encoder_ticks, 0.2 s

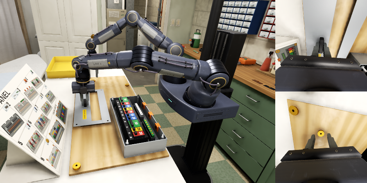R joints 16 51 0 67 -23 59 -110, 581 -365 57, 0 0 -100, -96 -26 0, 42. L joints -13 83 28 34 -48 78 126, 639 -32 39, 0 0 -100, -100 -1 0, 14. Torso joints 576. Base. Camera 605 809 532, -26 -85 -45, -96 27 6
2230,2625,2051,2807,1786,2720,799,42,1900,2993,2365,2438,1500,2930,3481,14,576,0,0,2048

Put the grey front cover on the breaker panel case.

2230,2624,2051,2808,1786,2719,799,42,1894,2979,2365,2435,1506,2946,3479,0,576,0,0,2048
